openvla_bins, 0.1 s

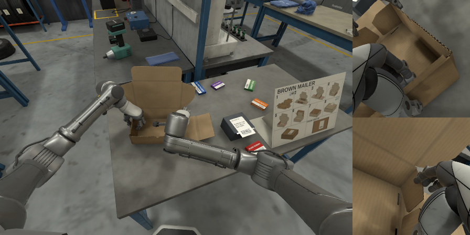R 17 45 786, 2 55 83, 25 -81 53, 104, tips 8 -21 127, 25 124 128, 6 129 126, -12 124 125. L -215 45 808, -16 64 76, -98 -17 -6, 16, tips 16 -34 135, 26 -67 135, 7 -67 136, -11 -44 71. Base. Head 3 49. Camera 698, 0 -65 -76

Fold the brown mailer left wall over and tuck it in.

126 128 129 129 134 135 255 128 128 128 128 128 128 128 127 128 128 128 128 128 128 129 128 128 128 3 128 128 128 128 128 128 128 128 128 128 128 128 128 128 128 128 128
